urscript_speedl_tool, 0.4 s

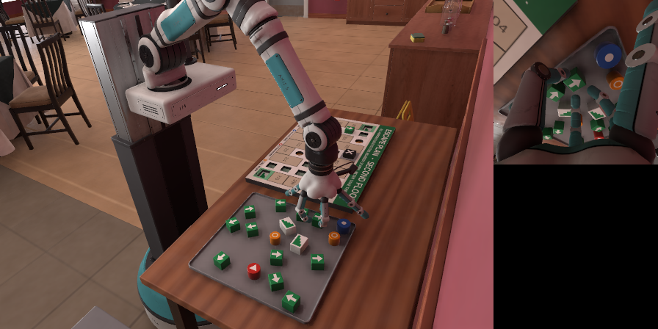R 140 647 706, 0 100 0, -53 0 -85, 42, tips 0 -29 146, 113 -36 129, 17 24 146, -17 24 146, -109 -36 133. Base. Camera 689, -5 55 83, 100 9 0

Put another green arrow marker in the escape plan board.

speedl(in_tool([0.001, 0.000, 0.023, 0.00, 0.00, 0.00]), a=5)
rq_move(209)
set_thumb([0.000, 0.011, 0.001])
set_index([0.000, 0.000, 0.000])
set_middle([-0.007, -0.011, 0.000])
set_ring([0.005, -0.011, 0.000])
set_little([0.000, 0.000, 0.000])
set_base([0.000, 0.000, 0.000])
